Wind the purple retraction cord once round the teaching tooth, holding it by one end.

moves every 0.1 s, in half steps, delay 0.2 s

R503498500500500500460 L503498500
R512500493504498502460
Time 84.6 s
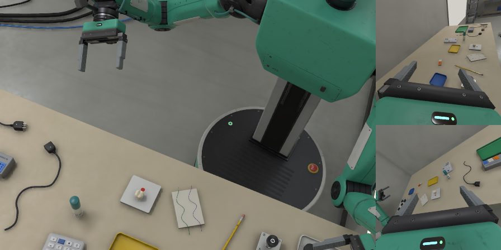C558 R464748445497538407412543520110e504796546 L598759319405529486497536593110e652811390

R528504483506494505460
R547510469513490507460
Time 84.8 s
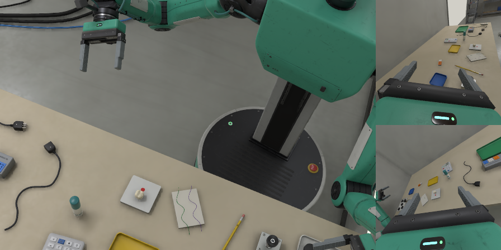C558 R464748444497538408412543520089e504796546 L599759319405529486497536593110e652811390

R566518454519486511462
R578526447523482513500
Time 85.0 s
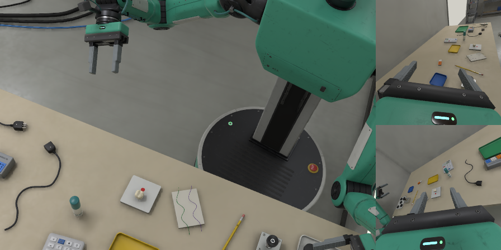C558 R467749442499541409410540519050e503795546 L598759319405529486497536593110e652811390

R584532442525480513500
R585536444525480513500
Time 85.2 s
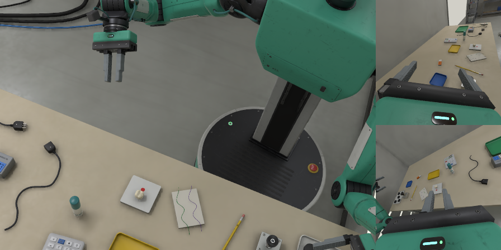C558 R475752436502548413408534517022e499791547 L598759319405529486497536593110e652811390

R587540442527478515500
R582542446525478513500
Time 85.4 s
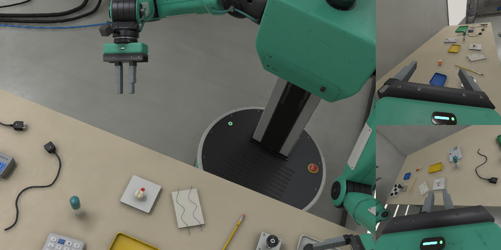C558 R484756429505557418405528513022e493786546 L598759319405529486497536593110e652811390

R576542451524480512500e438450437
R576546454524482512500e458496401
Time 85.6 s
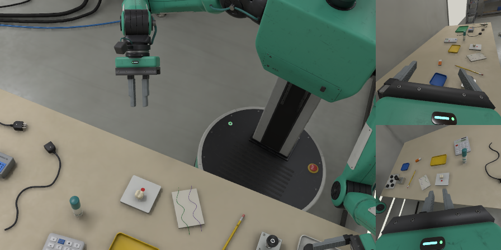C558 R493761423508565425403521508022e485778544 L598759319405529486497536593110e652811390

R577550450525480513500e476528374
R578554447525478513500e491538365
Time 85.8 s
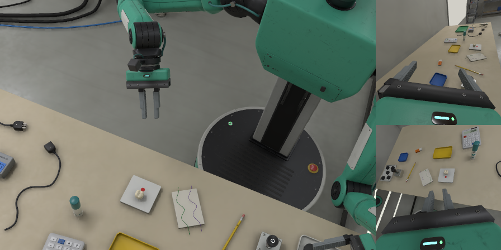C558 R501766418510573432401517503022e478771537 L598759319405529486497536593110e652811390

R575556449524480514500
R574562452524480514500
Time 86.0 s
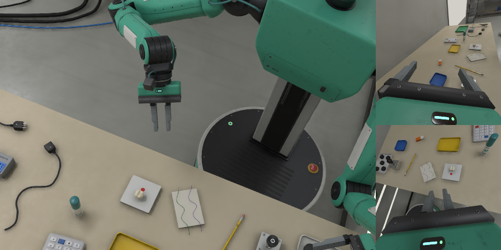C558 R509772412511579440401512497022e475774524 L598759319405529486497536593110e652811390

R570566453525480513500
R560568456525480513500
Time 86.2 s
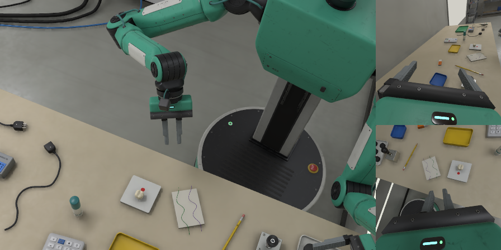C558 R515777408511584447401508492022e476779510 L598759319405529486497536593110e652811390

R550568461523482513500
R537562469517488509500
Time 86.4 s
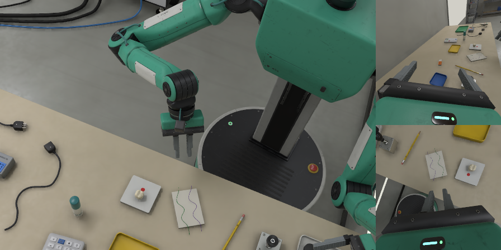C558 R524787401510590458401503483022e478782497 L599759319405529486497536593110e652811390

R522548480
R510530490
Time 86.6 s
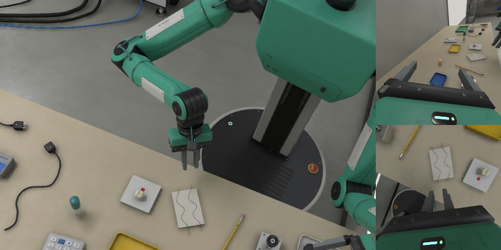C558 R529795397508594467403500477022e481785487 L599759319405529486497536593110e652811390

R503512498
hold
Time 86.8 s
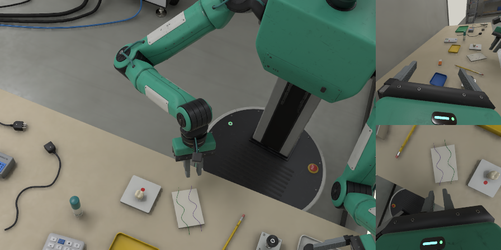C558 R531799395508595469403500476022e483787484 L599759319405529486497536593110e652811390

hold
hold
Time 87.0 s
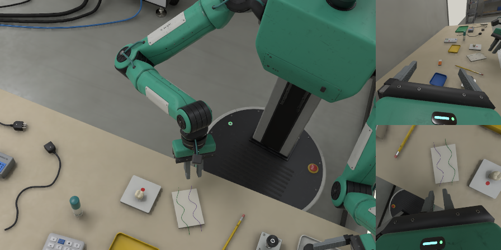C558 R531800394508595469403500476022e484787484 L599759319405529486497536593110e652811390

hold
R501496504
hold
R501496502
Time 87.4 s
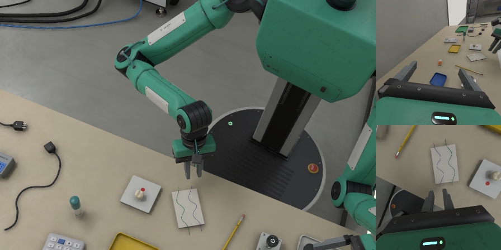C558 R531800394508595469403500476022e484787484 L599759319405529486497536593110e652811390

hold
hold
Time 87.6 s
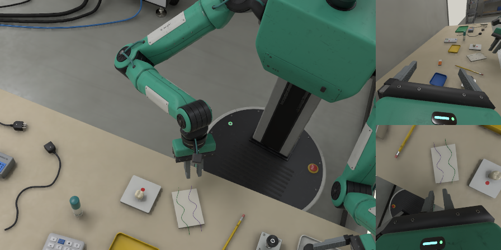C558 R531800394508595469403500476022e484787484 L599759319405529486497536593110e652811390

R499512496
R500528490500502500500
R500536487500504500500
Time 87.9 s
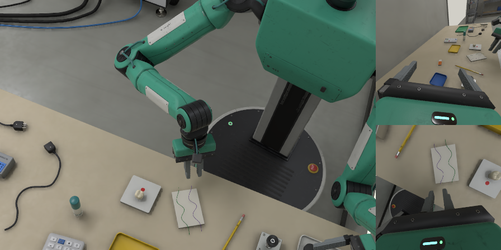C558 R531800394508595469403500476022e484787484 L599759319405529486497536593110e652811390

R499538488
R499530493500502500500
